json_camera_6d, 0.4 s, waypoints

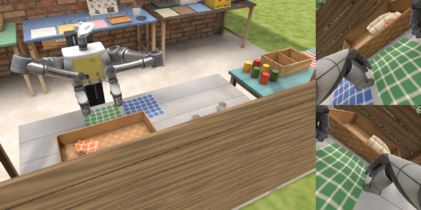R -488 42 1692, -1 78 63, 43 57 -70, 30, tips 15 28 134, 25 74 135, 7 74 135, -11 74 131. L -300 -10 1757, 0 78 62, -42 -57 71, 29, tips 15 -28 134, 25 -73 135, 6 -73 135, -11 -74 131. Base. Camera 1188, 0 -78 -62
{"right": {"position": [-0.488, 0.042, 1.692], "rotation": [0.904, -0.263, 0.336, 0.427, 0.568, -0.704], "gripper": 0.030, "thumb": [0.015, 0.028, 0.134], "index": [0.025, 0.074, 0.135], "middle": [0.007, 0.074, 0.135], "ring": [-0.011, 0.074, 0.131]}, "left": {"position": [-0.300, -0.010, 1.757], "rotation": [-0.908, 0.262, -0.328, -0.420, -0.567, 0.708], "gripper": 0.029, "thumb": [0.015, -0.028, 0.134], "index": [0.025, -0.073, 0.135], "middle": [0.006, -0.073, 0.135], "ring": [-0.011, -0.074, 0.131]}, "base": [0.000, 0.000, 0.000]}

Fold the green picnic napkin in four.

{"right": {"position": [-0.488, 0.089, 1.729], "rotation": [0.904, -0.264, 0.336, 0.427, 0.565, -0.706], "gripper": 0.030, "thumb": [0.015, 0.027, 0.134], "index": [0.025, 0.073, 0.136], "middle": [0.007, 0.074, 0.135], "ring": [-0.011, 0.074, 0.131]}, "left": {"position": [-0.299, 0.039, 1.791], "rotation": [-0.904, 0.266, -0.335, -0.427, -0.567, 0.704], "gripper": 0.029, "thumb": [0.015, -0.027, 0.134], "index": [0.025, -0.073, 0.135], "middle": [0.006, -0.073, 0.135], "ring": [-0.011, -0.075, 0.131]}, "base": [0.000, 0.000, 0.000]}
